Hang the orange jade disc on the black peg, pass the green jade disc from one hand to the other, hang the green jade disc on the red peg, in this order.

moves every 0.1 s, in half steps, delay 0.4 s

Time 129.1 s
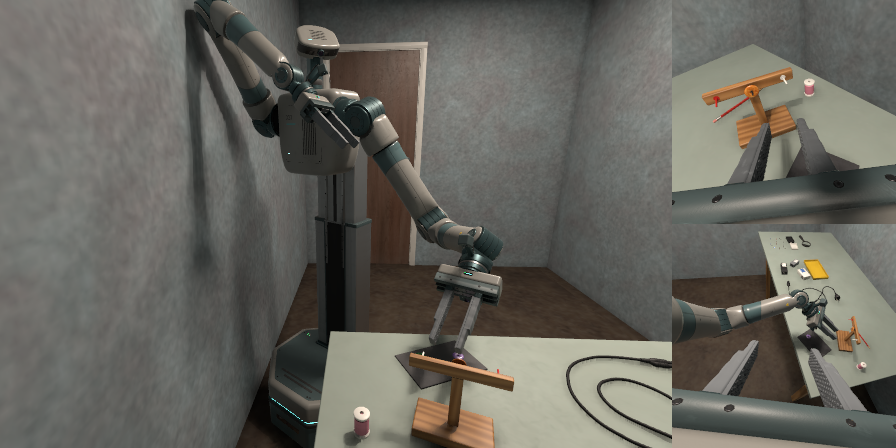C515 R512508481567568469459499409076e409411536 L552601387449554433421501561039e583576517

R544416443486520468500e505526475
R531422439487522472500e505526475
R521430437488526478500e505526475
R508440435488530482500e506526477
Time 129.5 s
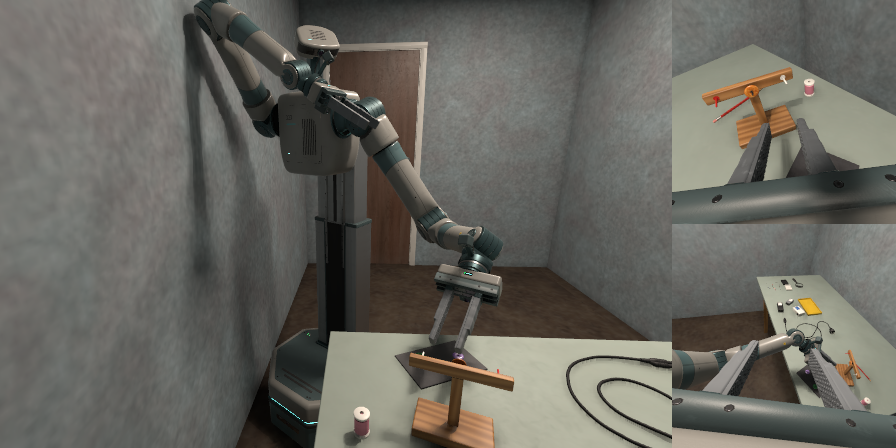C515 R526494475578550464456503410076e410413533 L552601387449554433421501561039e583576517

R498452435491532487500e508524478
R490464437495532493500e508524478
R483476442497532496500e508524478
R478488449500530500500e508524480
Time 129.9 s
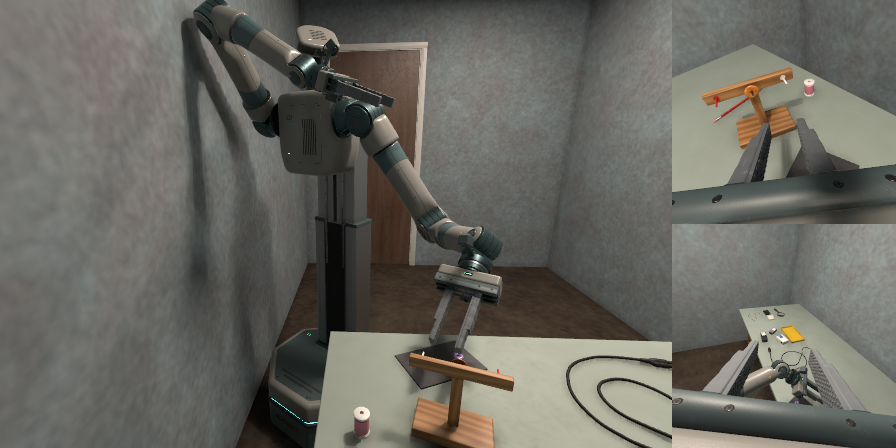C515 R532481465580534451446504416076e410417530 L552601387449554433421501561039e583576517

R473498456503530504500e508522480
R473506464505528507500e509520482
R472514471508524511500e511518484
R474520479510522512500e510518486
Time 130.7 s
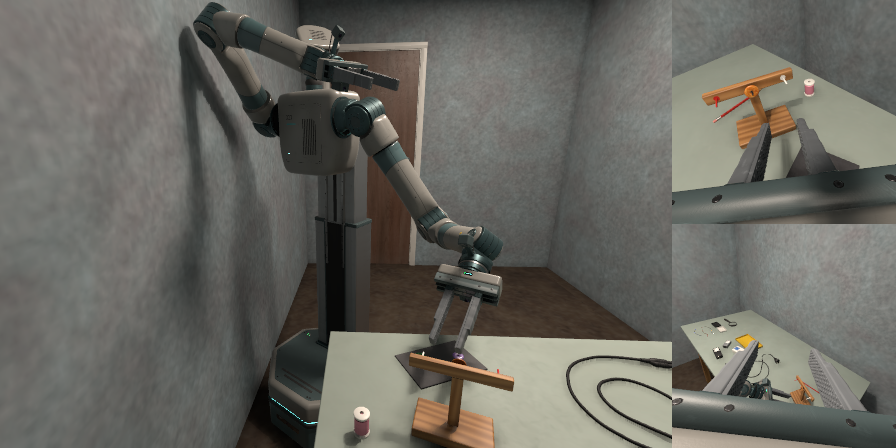C515 R527475446559532426421504439076e412424524 L551601387449554433421501561039e583576517

R485520505512508510500e509510492
R489516506510506508500e509508492
R491514508507504507500e507506495
R493510507505502505500e507504495
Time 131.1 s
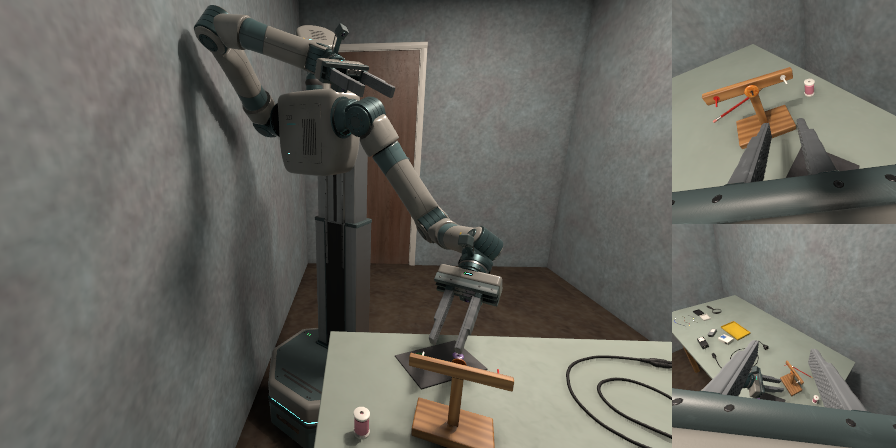C515 R523480444549541423415502447076e413426522 L552601387449554433421501561039e583576517

R495504507503502504500e506504497
hold
hold
R501498504
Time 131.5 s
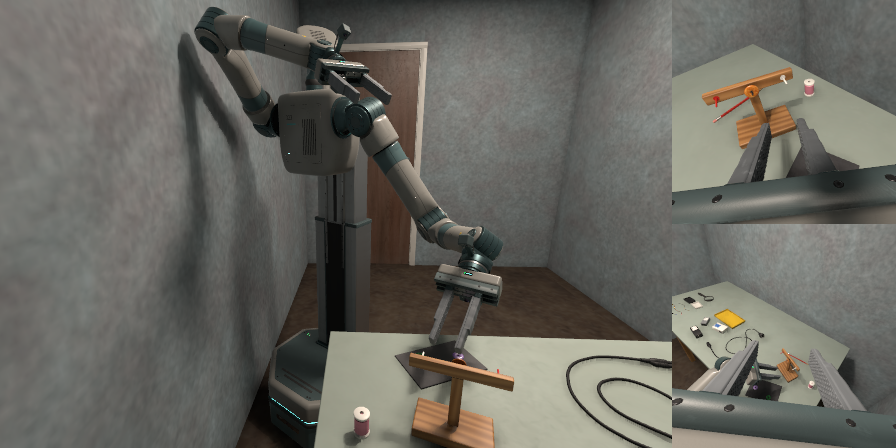C515 R521483444544548424413501450076e413427521 L552601387449554433421501561039e583576517

hold
hold
hold
hold
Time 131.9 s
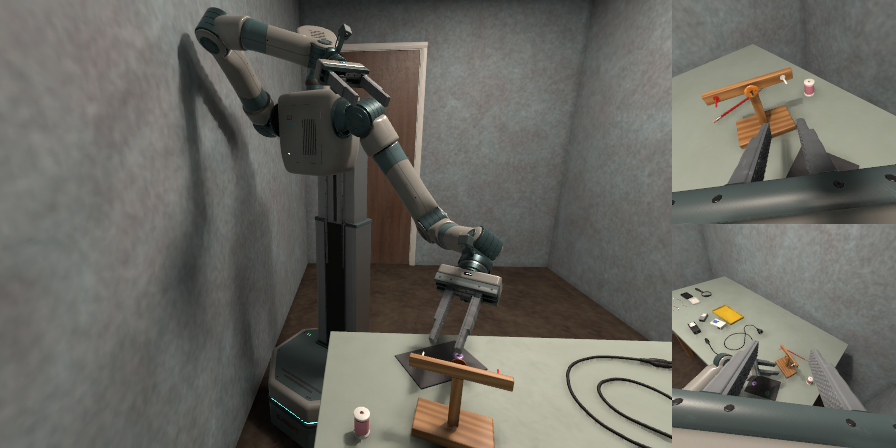C515 R521484444542550424413500451076e413428521 L551601387449554433421501561039e583576517

R499496506
R500496508
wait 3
R498508500500500500470 L499498506500502500500
R500524498500500500463 L498500513500506500500
R500550492 L497504525500514500500
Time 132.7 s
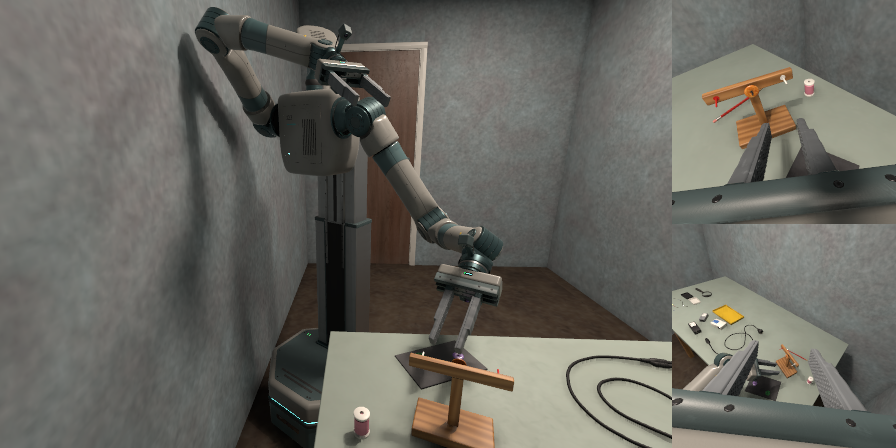C515 R521484445542550425413500451076e414428521 L551601387449554433421501561039e583576517

R501574485500498502500 L494506534502520500500
R500598480502498502500 L492510544502526498500
R499614476e498602447 L492514552502528498500
R497624476502498502500e491626443 L491516557502532498500
R495628476e490634447 L491514559502532498500
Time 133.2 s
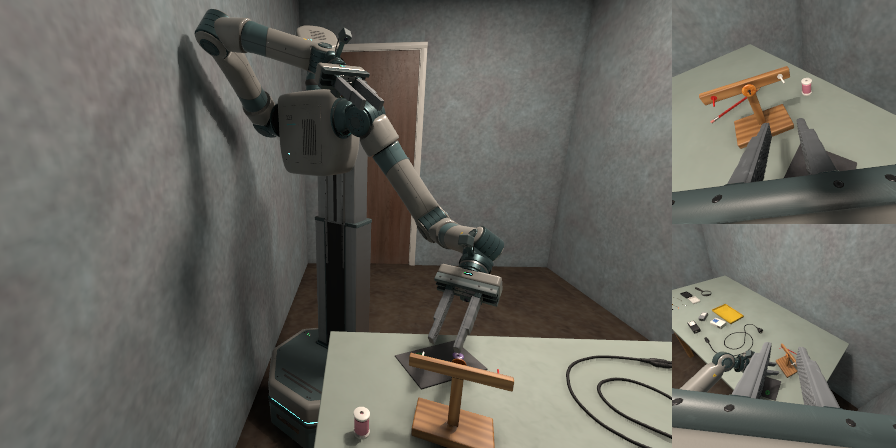C515 R521487444542550425413500451039e414430519 L551602389447554435423501563039e584575517

R495628476502496502500e493636454 L491514559502534498500
R498630478e491642463 L493516558502534500500
R496630478e488654470 L494522554502532500500
R494628481500498502500e492652479 L495526546502530500500
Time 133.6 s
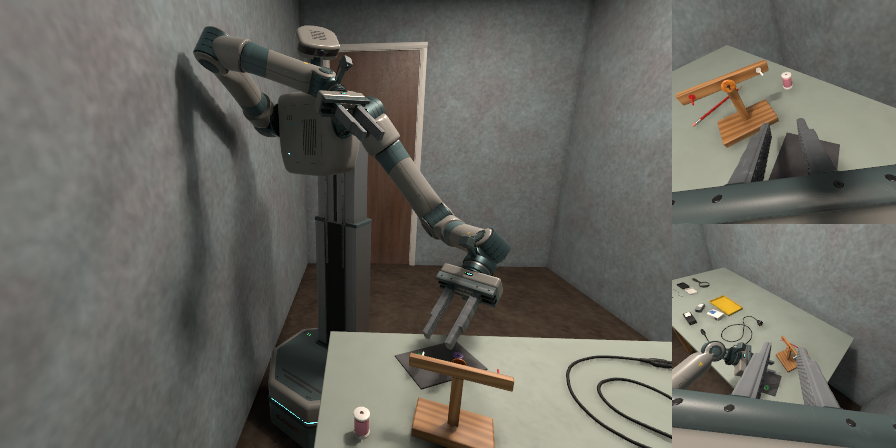C515 R521505439543552426413500450039e413445511 L550604396438555444433501575039e588573519

R492618481500498502500e493636487 L495530536502526498500e504490479
R493604485e499612494 L497532525502522498500e500492480
R494576491e504580497 L497526515502516500500
R495556497e504554501 L498522511502512500500
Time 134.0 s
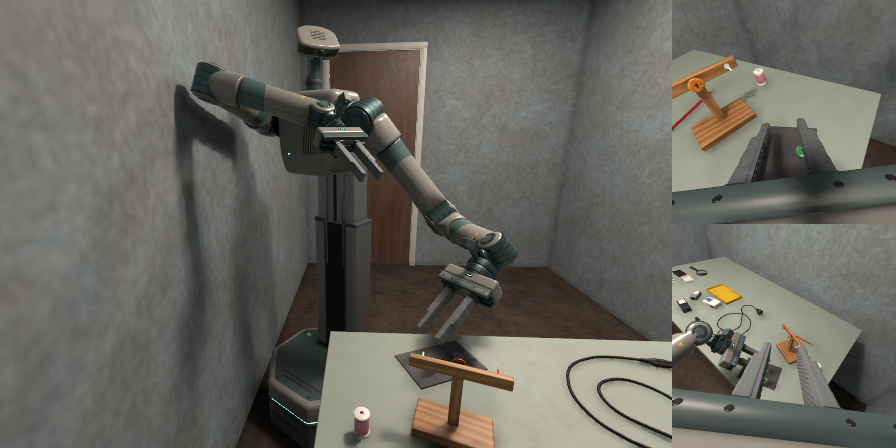C515 R520528435544553427414500448039e411468505 L549608406429556457449501586039e591570520

R498528500500498500500e504528499 Le499496482
R498512500e506510499 L501502504
R498504502e502504500
Re502500500
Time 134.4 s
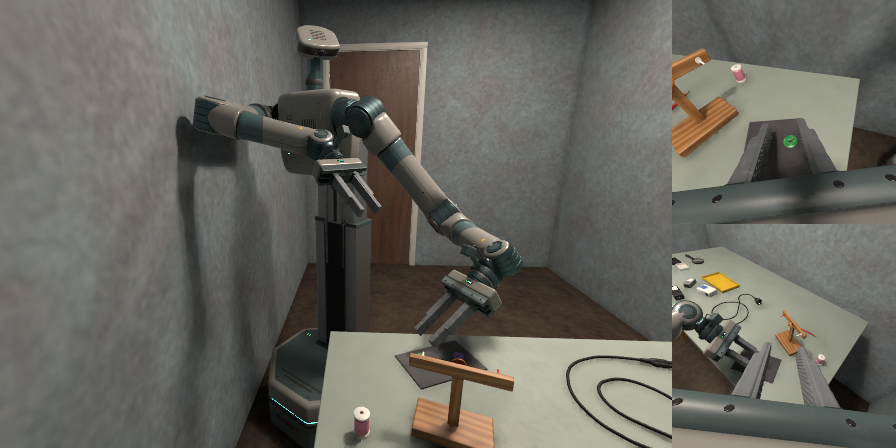C515 R519546431544553428415500448039e410488503 L548613410425557468461500592039e592569517

hold
hold
L494504501
L490512500
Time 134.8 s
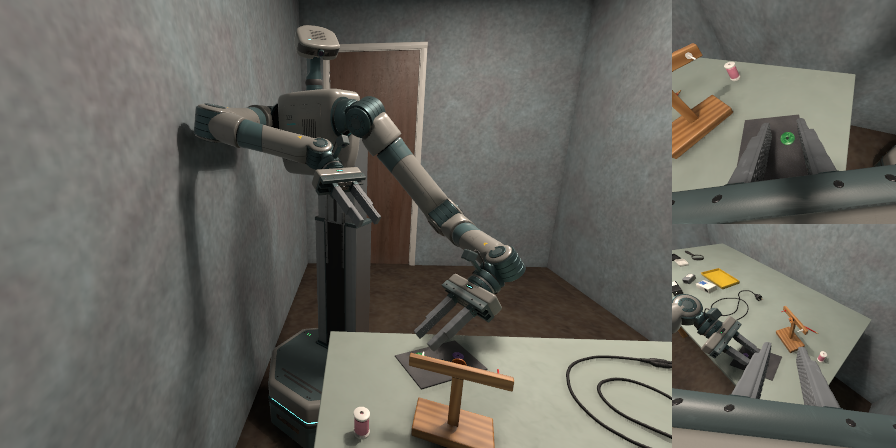C515 R519550431545554428415500447039e410492503 L548615411424557470464500593039e592569515

L485524499
L484530499
L486532501
L492528502
L496520503
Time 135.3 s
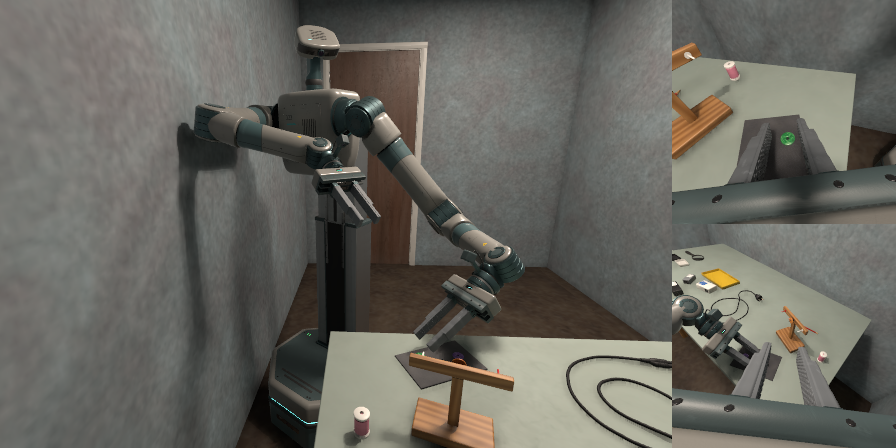C515 R519550431545554428415500447039e410492503 L548616410424557470464500593039e591569515

L498512502
hold
hold
hold
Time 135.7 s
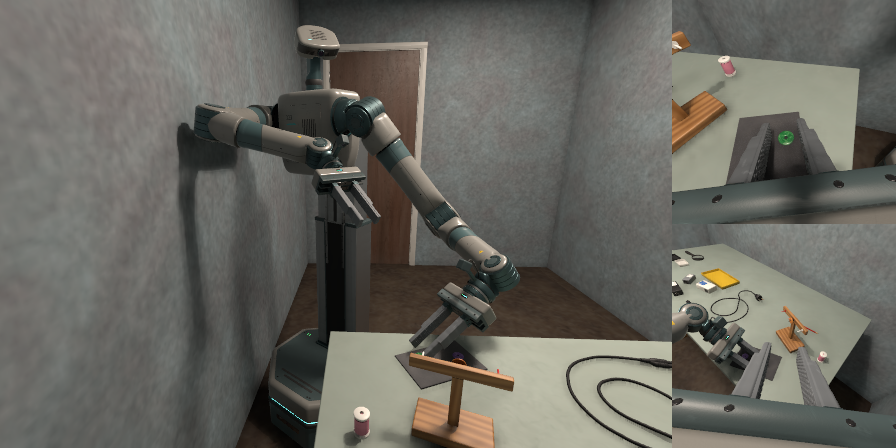C515 R519550431545554428415500447039e410492503 L545621410424557470464500593039e589571514

L500498502500500500482
hold
hold
hold
hold
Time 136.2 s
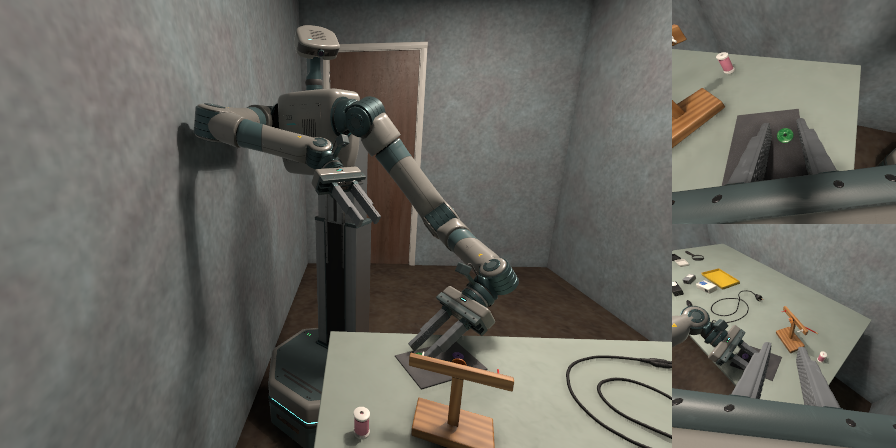C515 R519550431545553428415500447039e410492503 L545623410424557470464500593039e588571514

hold
L498492502
L496486503
L483478509
L467474517
L441480530e487516529
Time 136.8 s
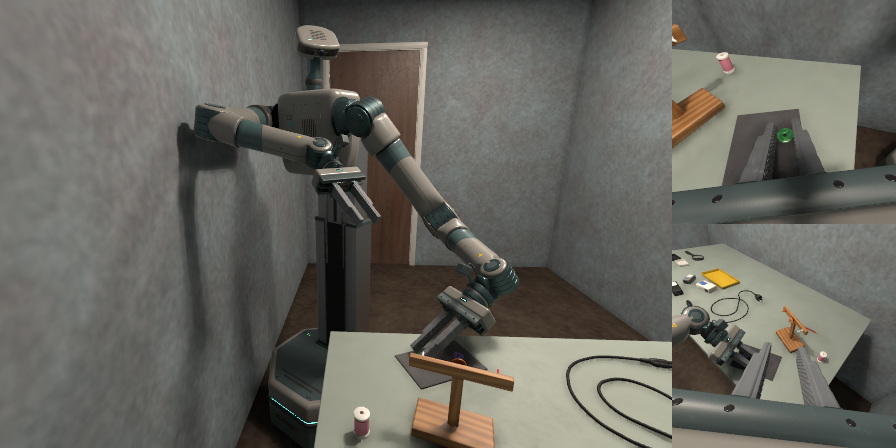C515 R519550431545554428415500447039e410492503 L545623410423557470464500593024e588571514

L420486540e477524537
L405492545
L399496546
L395498549
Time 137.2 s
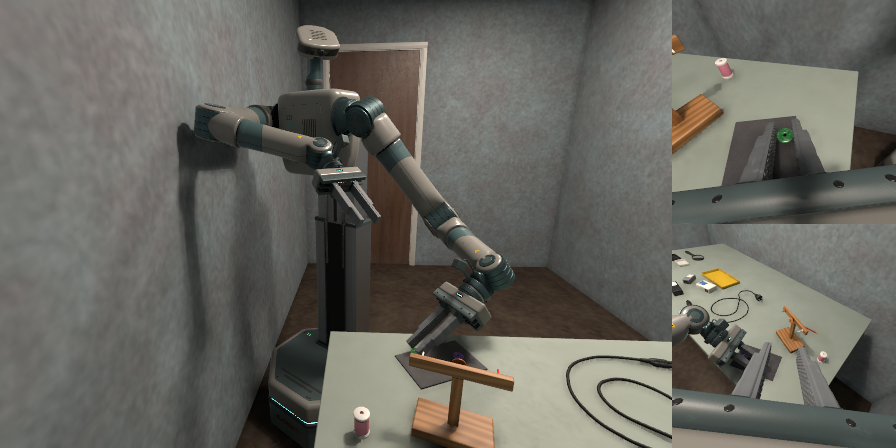C515 R519550431545554428415500447039e410492503 L542620411424557470464500593024e589571515

L395498549e462528536
L395496549e458528535
L397496546e455528531
L408502542
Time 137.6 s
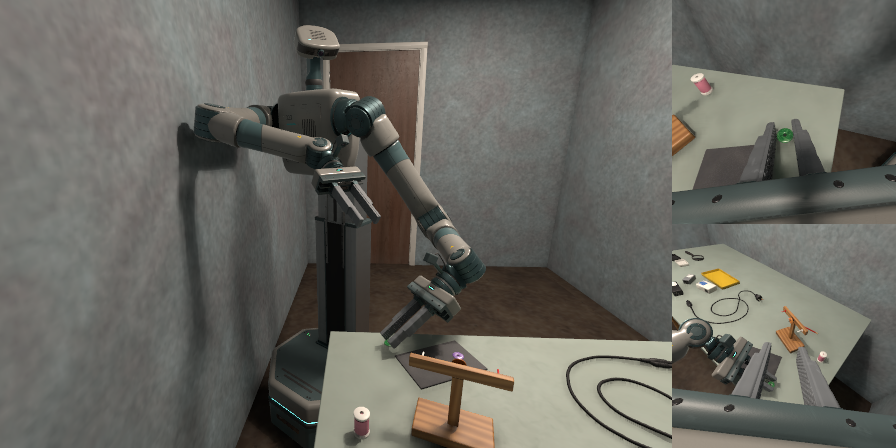C515 R519550431545553428415500447039e410492503 L526619418424558470463500593024e585575522

L423510535
L450518526
L472522515
L489520508
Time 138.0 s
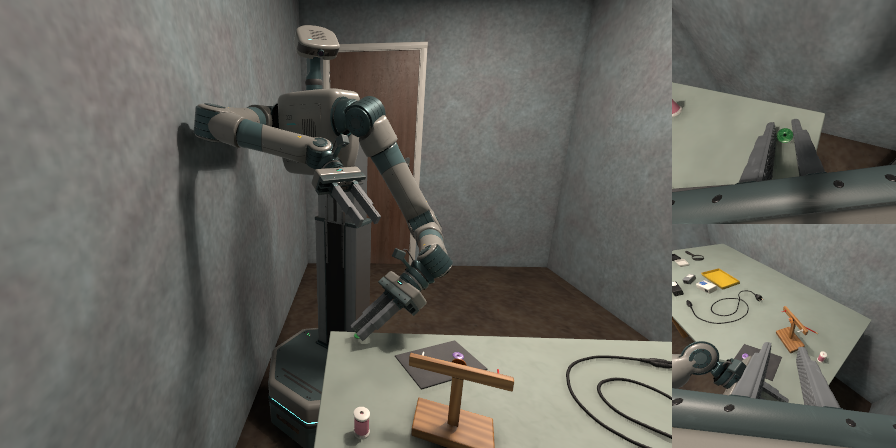C515 R519550431545554428415500447039e410492503 L509619426424558470463500593024e578580529

L497514505500500500515
L498506502
hold
hold
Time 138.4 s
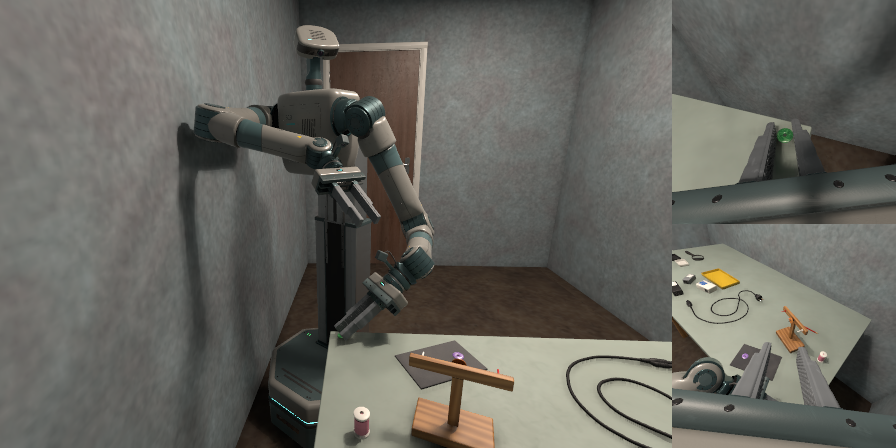C515 R519550431545554428415500447039e410492503 L501622430424557470463500593024e573583532

R498500502
R498508502500502500500 L500492502
R496522501 L503482504
R493544497502502500500 L517460503505504503500
R489566496502504502500e503558506 L535442501511506506500e537478470
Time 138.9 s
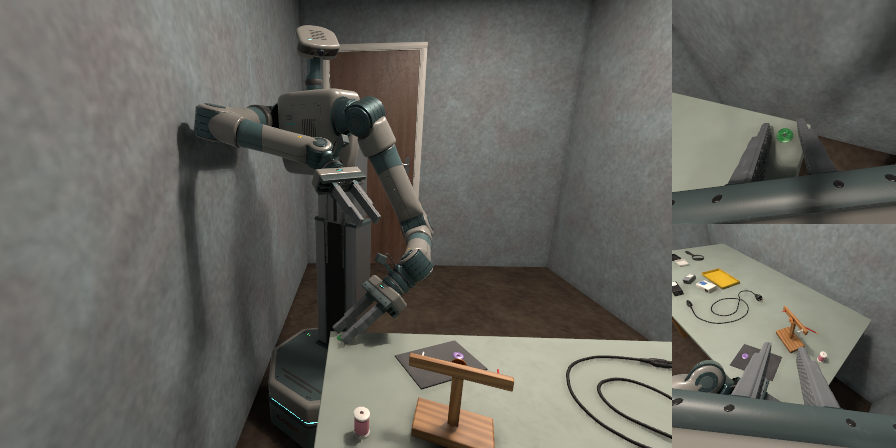C515 R519550431545554428415500447039e410492503 L500624430424557470463500593039e573583533

R484590493e498596513 L559428501522510510500e556466451
R482606491502504502500e499612518 L579420499529514513500
R478616492 L592414501534516516500
R478618492 L598410500534516518500
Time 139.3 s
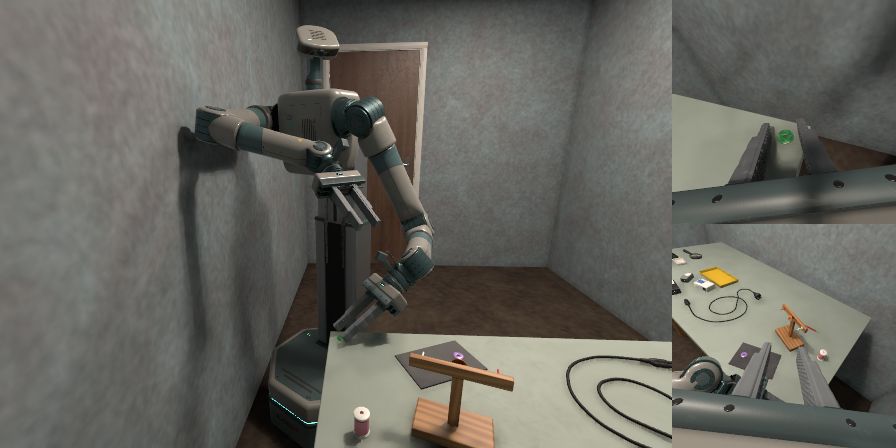C515 R518553431544554428415500448039e410494503 L501621430423557471464499593039e574582532

R475618495500500502500 L600410501534516520500
R475616497502498502500e504592530 L600410501534518520500
R471616499e501600536 L596412500534518518500
R470614502e501596538 L591416499532516516500
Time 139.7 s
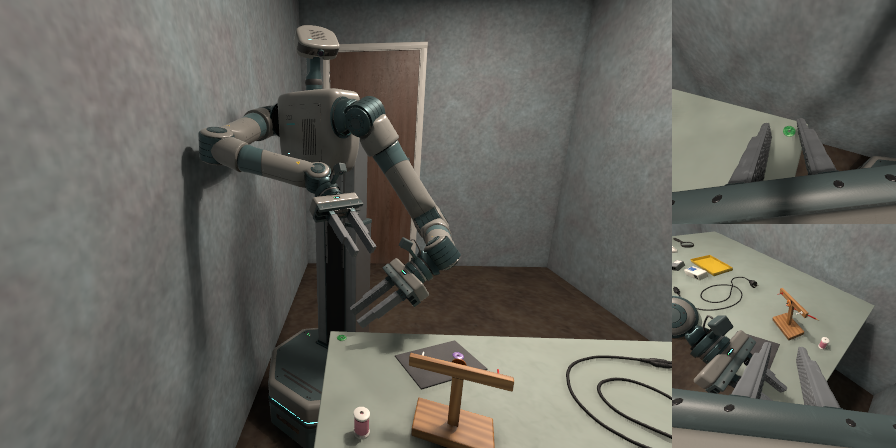C515 R516570429542555428414500449039e410511506 L513609429418555484471483594039e585575524

R466610504e503580536 L573430500525512514500
R467602506502500502500e506566531 L553448502518510509500
R469588508e505554528 L529470503511506506500
R473574507
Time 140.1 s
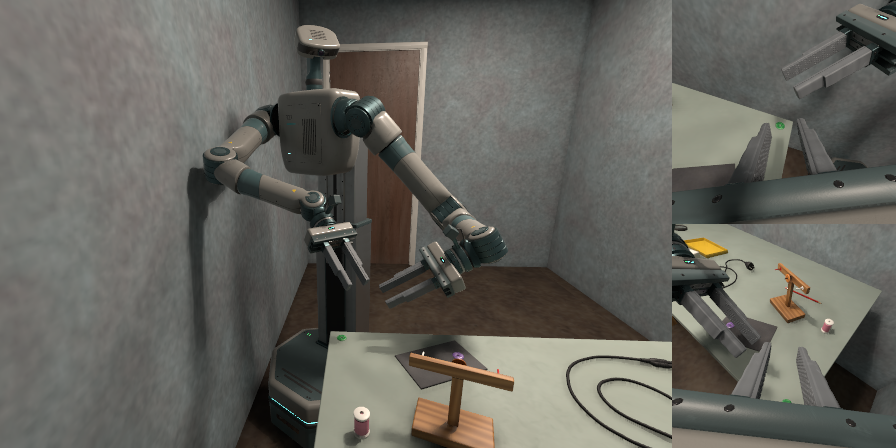C515 R512590427543556429414500449039e410526511 L530595429412547503482462591039e595565512

R479556506
R485536505
R491518506
hold
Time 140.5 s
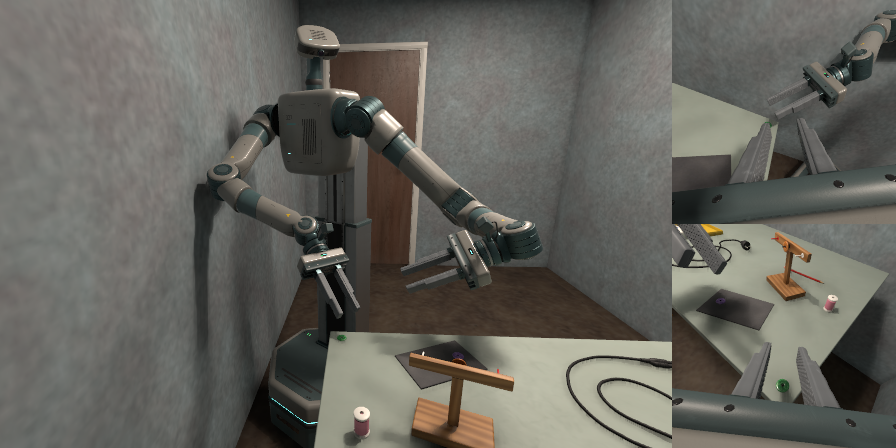C515 R507608428542557430414500448039e410538516 L540585429410541514491450586039e600558505

hold
hold
R500498502
hold
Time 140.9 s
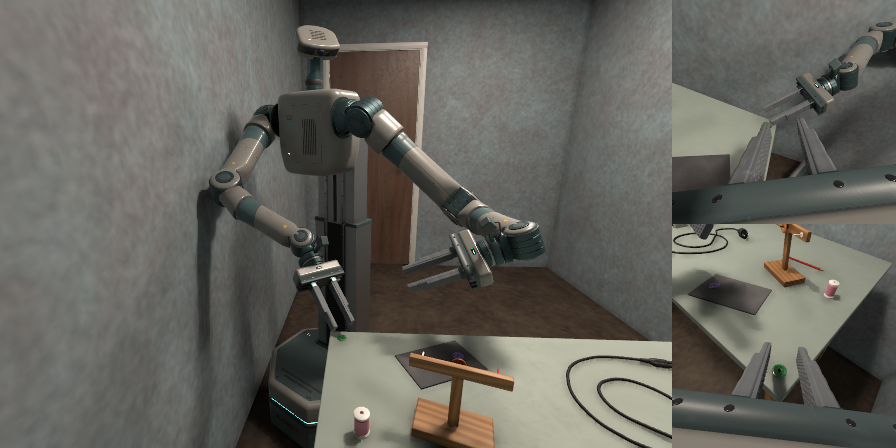C515 R504616428542558430414500448039e410543519 L541585429410540515491449585039e600558504

R500502502
R501508504500498500500
R501518506
R502526508
R500530508
R499528506
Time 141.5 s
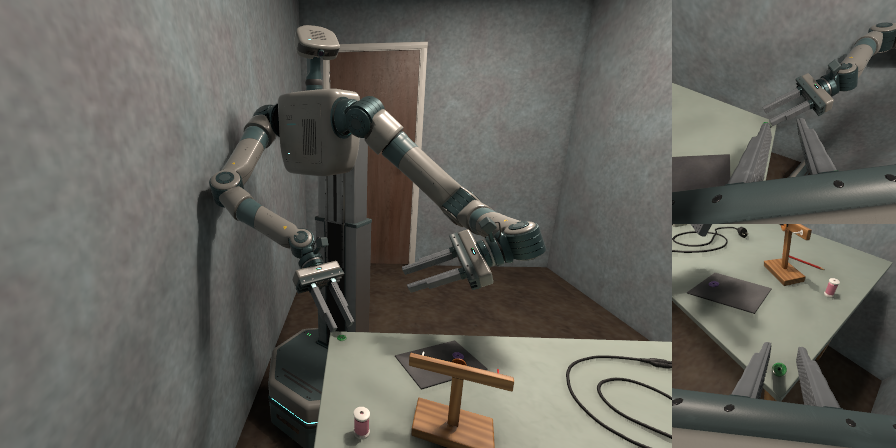C515 R504617428542558430414500449039e410544519 L541585428410540515491449585039e600558504

R499522506
R501514504
R500506502
hold
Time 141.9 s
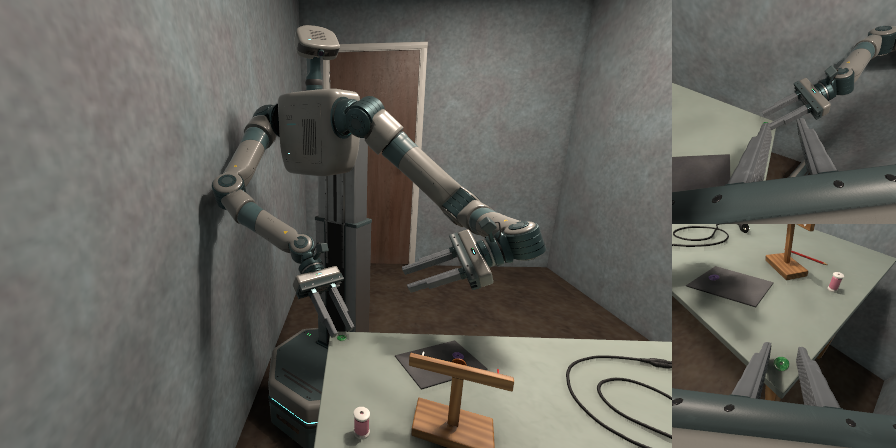C515 R504621429543558430415500448039e411546521 L541585428410540515491449585039e600558504

hold
hold
R500500502500500500482
hold
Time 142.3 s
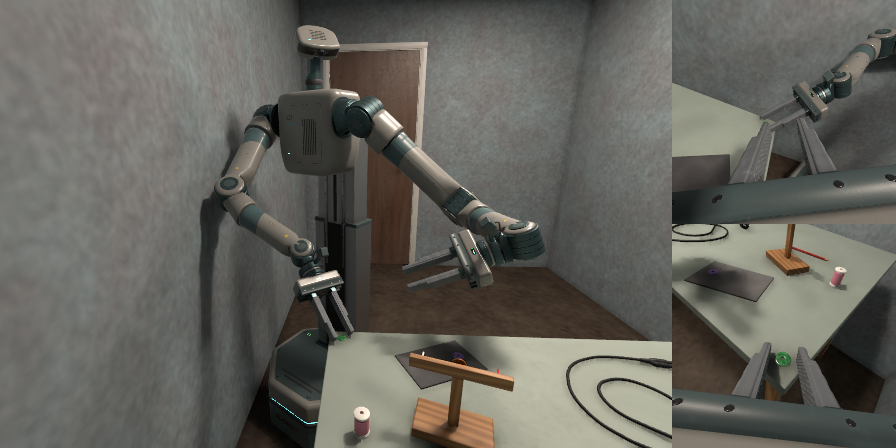C515 R504624429543558430415500448039e413548522 L541585429410540515491449585039e600558504

hold
hold
hold
hold
R501492504
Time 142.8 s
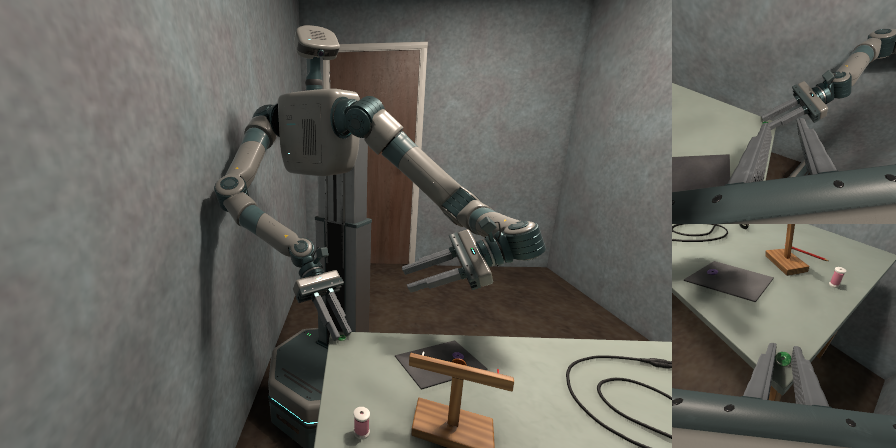C515 R504624429543558430415500448024e413548522 L541585429410540515491449585039e600558504

R501484504
R500468502501502496500
R502458502504504491500 L501496504
R506454499511510484500
R510456500518514476500
R514462499521518470500
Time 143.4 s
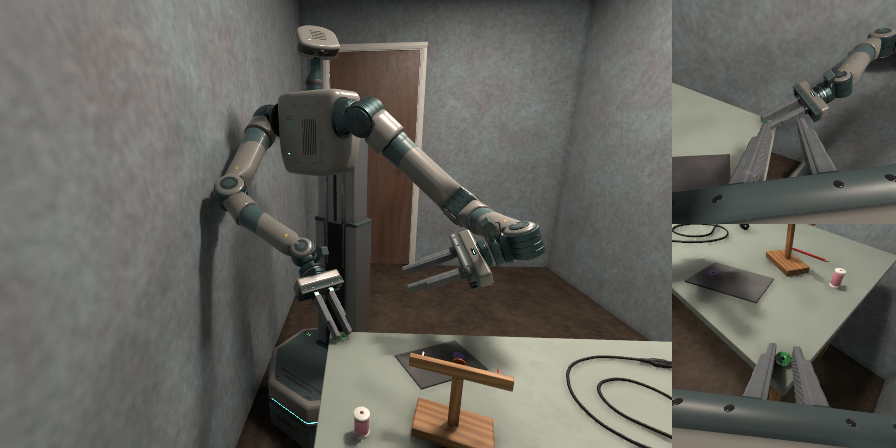C515 R504623429543558430415500448024e413548522 L541585428410540515491449585039e600558504

R516464499522520467500
R514464497524520465500
R514464497524520465500
R514464497524520465500
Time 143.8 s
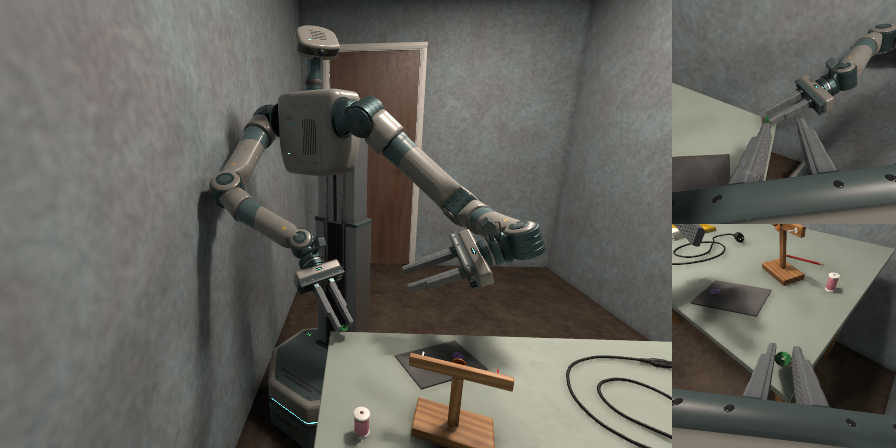C515 R505616429544558432412513454024e410544520 L541585429410540515491449585039e600558504

R516464497524520465500
R516466499524520465500
R516464497524520465500
R516464497524522465500
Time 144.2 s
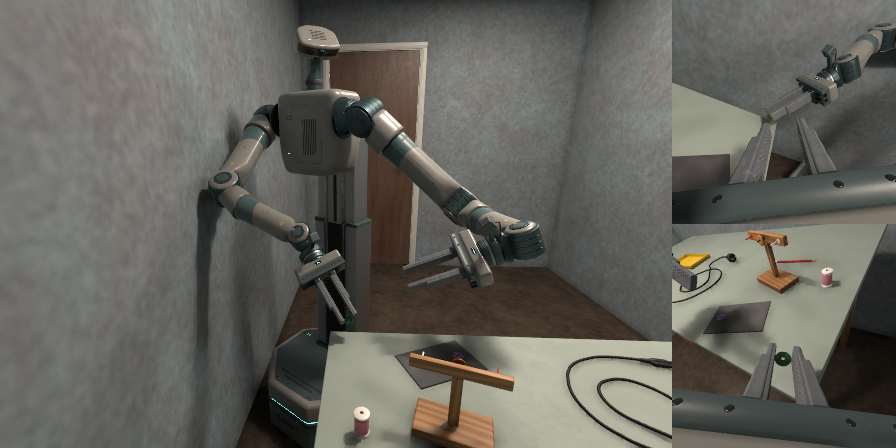C515 R508610428548558435413536467024e409544520 L541585429410540515491449585039e600558504

R516464497524522465500 L498498502
R516464499524522465500 L496498503
R516464499523520463500 L492498502
R516464497523520463500e512518510 L486496501
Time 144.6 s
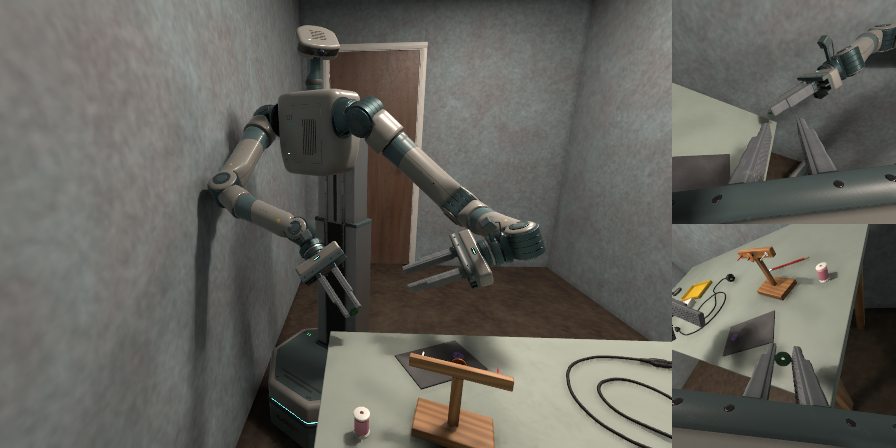C515 R510605427552557437419557484024e409544520 L541585429410540515491449585039e600558504

R516464497524520465500e514518510 L480496500
R516464497524520465500 L476496501
R516462497524520465500 L474496501
R516462497524522465500 L471496499
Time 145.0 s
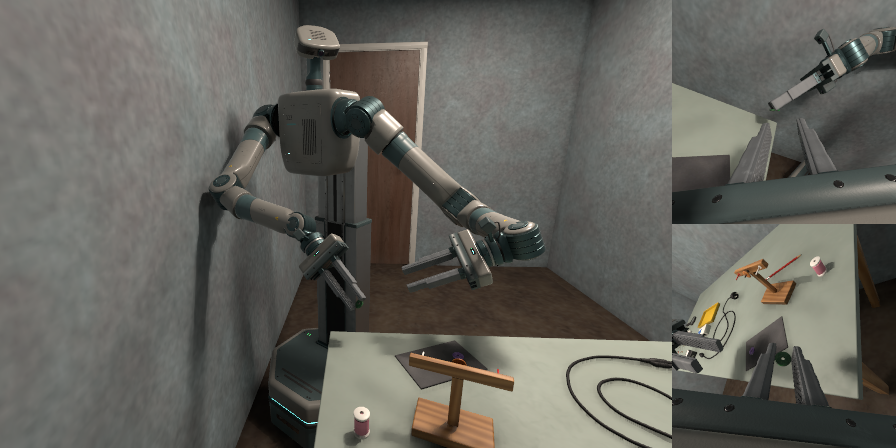C515 R513599426556555438432573503024e410546521 L540585428410540515491449585039e600558504

R514464497524522465500 L469496498
R514464497524522465500 L469496498
R514464497524520465500 L471496499
R513464495522520465500e519510504 L471496499
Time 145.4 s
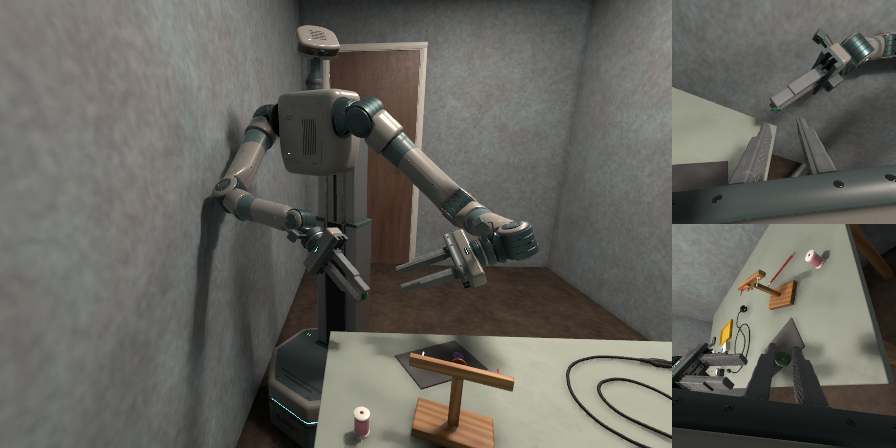C515 R516593425560552439450584522024e411549523 L536585428410540515491449585039e599559504

R514466497520518468500e514502499 L473496499
R510472498517514474500e509496494 L480496500
R506480501513510481500e505492493 L486498501
R504488501
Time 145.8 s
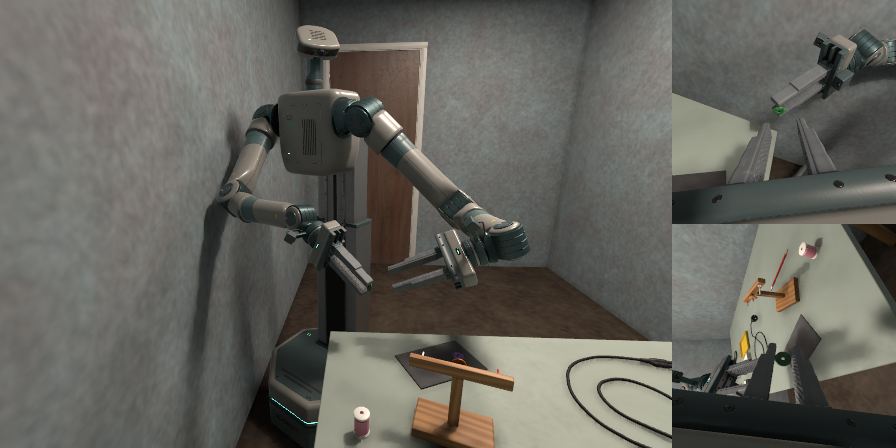C515 R518587424563548438472588539024e414553525 L531585427410540515491449585039e597560503

hold
hold
hold
L494496503
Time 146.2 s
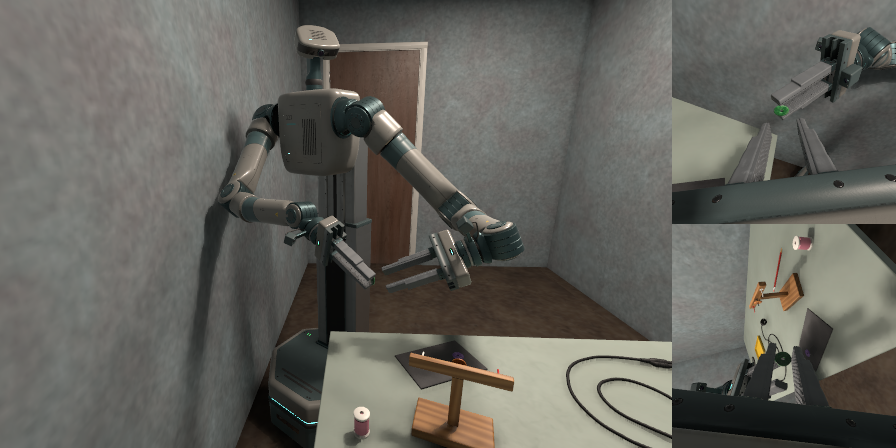C515 R520584423564545438488586549024e416554526 L528585427410540515491449585039e596560502

L488496502
L480498502
L474498501
L469498500
L469498500
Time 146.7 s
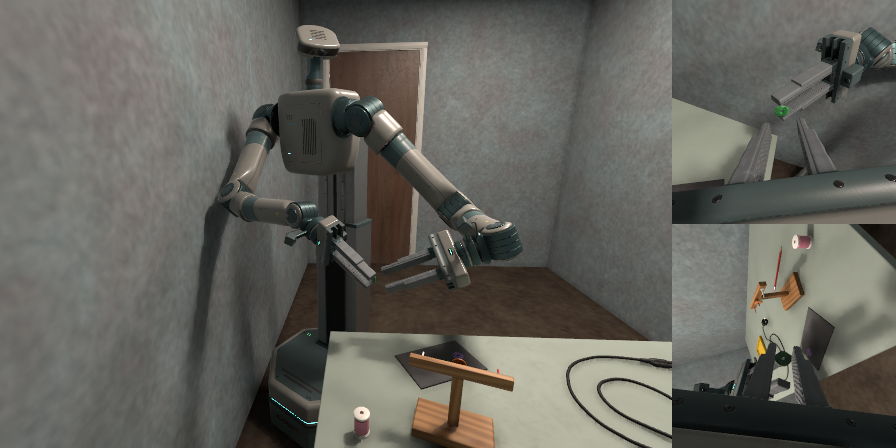C515 R520583423564544438489586550024e416553525 L527585427410540515491449585039e596561502

L476498501e486510490
L482496499e488508492
Le493506493
hold
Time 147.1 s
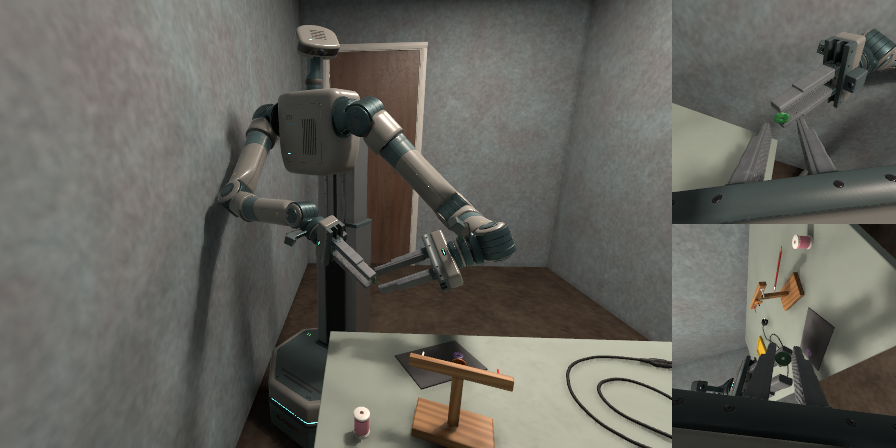C515 R520583423564544438489586550024e416553525 L523585426410540515491449585039e595561501

hold
L501498504500500500482
hold
hold
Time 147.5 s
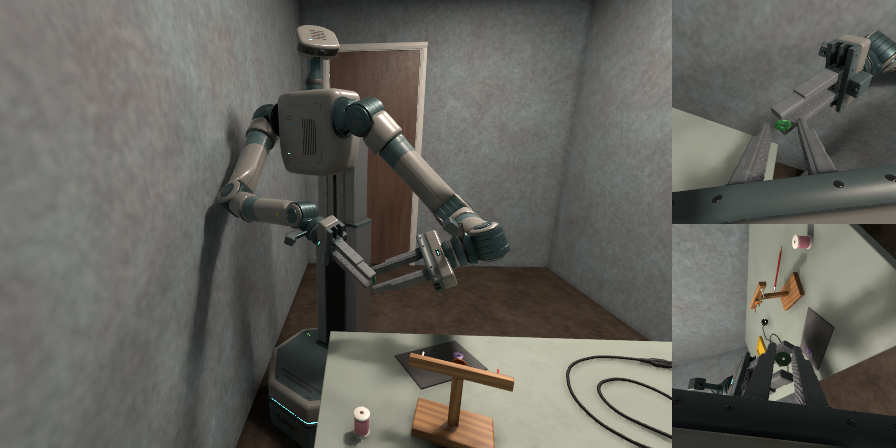C515 R520583423564544438489586550024e416553525 L520584426410540515491449585039e593563500

hold
hold
hold
R498496502500500500515
